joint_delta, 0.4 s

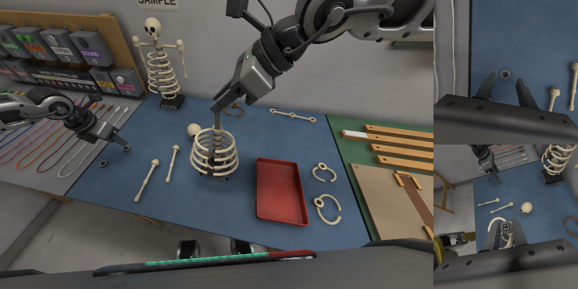R joints 113 47 -100 124 -74 47 1, 382 -25 272, 17 62 -76, 96 -27 0, 25. L joints 92 68 -111 102 -96 56 13, 463 333 63, 24 -11 -97, -39 -92 0, 46. Torso joints 406. Base. Head -4 53. Camera 114 -5 471, 60 -4 -80, -6 -100 0

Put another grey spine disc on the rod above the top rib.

R449497442518400435525490 L499499499499499498500500 T501 B500500500 E500500
